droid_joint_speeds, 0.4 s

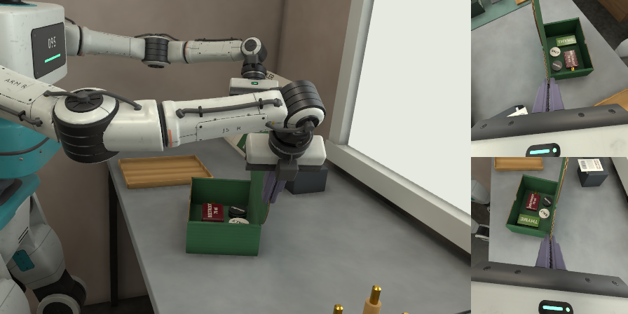R joints 80 31 -63 45 102 -93 -80, 613 -210 169, -2 56 -83, 100 5 1, 2. L joints 81 28 -69 55 104 -83 -66, 611 120 169, 1 -56 -83, -100 1 -2, 4. Torso joints 359. Base. Camera 473 -989 536, 8 93 -35, 99 -6 8

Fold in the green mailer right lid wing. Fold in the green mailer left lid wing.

[-0.13, 0.49, -0.10, 0.97, 0.04, 0.51, 0.96, 1.00, -0.04, 0.38, -0.13, 0.81, -0.14, 0.46, 0.96, 1.00, -0.006, 0.000, 0.000, 0.000]
